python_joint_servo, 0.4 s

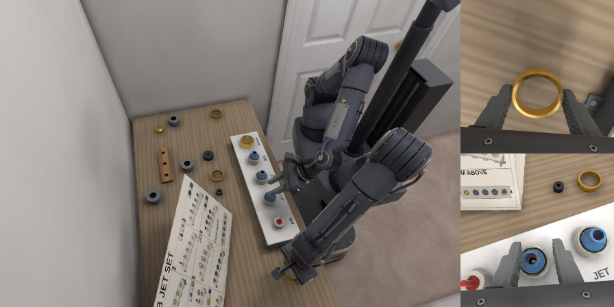R joints -83 54 -25 103 -45 44 111, 378 123 965, 65 -17 -74, -26 -97 0, 35. L joints 4 27 -27 110 -9 36 -10, 389 384 873, 0 0 -100, 19 -98 0, 58. Torso joints 515. Base. Camera 648 570 1812, -16 -59 -79, -97 25 0
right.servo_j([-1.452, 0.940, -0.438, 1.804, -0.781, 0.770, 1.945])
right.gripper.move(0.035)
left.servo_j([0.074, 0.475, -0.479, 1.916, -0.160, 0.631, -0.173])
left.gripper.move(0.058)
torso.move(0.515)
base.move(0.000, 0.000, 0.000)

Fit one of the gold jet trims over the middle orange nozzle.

right.servo_j([-1.310, 0.693, -0.489, 2.033, -0.827, 0.641, 1.782])
right.gripper.move(0.075)
left.servo_j([-0.210, 0.293, -0.491, 1.973, -0.273, 0.831, 0.065])
left.gripper.move(0.049)
